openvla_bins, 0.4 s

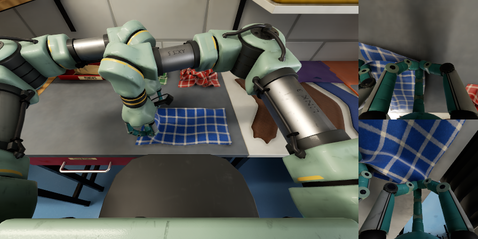R -109 44 452, 0 62 78, -7 78 -62, 0, tips 0 -7 142, 7 0 142, -9 3 143. L -109 -50 528, 0 63 78, -49 -68 54, 1, tips 0 11 144, 7 -2 141, -8 -2 142. Base. Head 0 52. Camera 1207, 0 -62 -79

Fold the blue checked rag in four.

129 125 125 126 128 128 34 128 128 128 128 128 128 128 128 128 129 126 124 128 128 128 28 128 128 128 128 128 128 128 128 128 128 128 128 128 128
